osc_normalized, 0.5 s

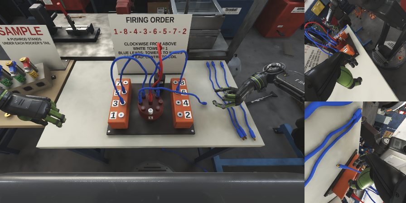R 431 -302 943, 35 82 -45, -94 28 -21, 46, tips 15 16 124, 24 77 125, 6 77 125, -10 40 66, -21 39 59. L 277 368 994, 0 -1 -100, -1 100 -1, 41, tips 15 -19 124, 23 -74 125, 7 -75 125, -10 -41 66, -21 -40 59. Base. Head 0 57. Camera 92 0 1429, 54 0 -84, 0 -100 0

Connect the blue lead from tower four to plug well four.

[0.034, 0.007, -0.068, -0.024, -0.014, 0.049, 0.04, 0.000, 0.000, 0.000, 0.000, 0.000, 0.000, 0.000, 0.000, 0.000, 0.000, 0.000, 0.000, 0.000, 0.000, 0.000, 0.000, 0.002, 0.000, 0.000, 0.000, 0.000, 0.16, 0.000, 0.000, 0.000, 0.000, 0.000, 0.000, 0.000, 0.000, 0.000, 0.000, 0.000, 0.000, 0.000, 0.000, 0.000, 0.000, 0.000, 0.000, 0.000, 0.000]
